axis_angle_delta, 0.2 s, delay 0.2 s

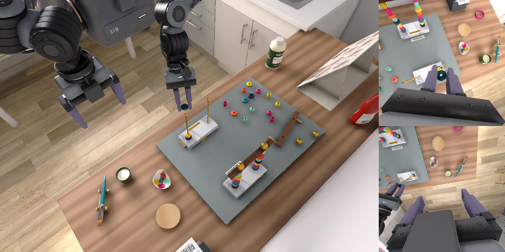R 530 -313 432, 0 0 -100, 0 -100 0, 94. L 522 -74 226, 43 -25 -87, -50 -86 0, 25. Base. Camera 949 -357 894, -45 31 -84, 64 77 -6

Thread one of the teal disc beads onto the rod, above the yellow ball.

left position: 1.2 -0.6 -0.2; gripper: 2.2
base: 0.0 0.0 0.0
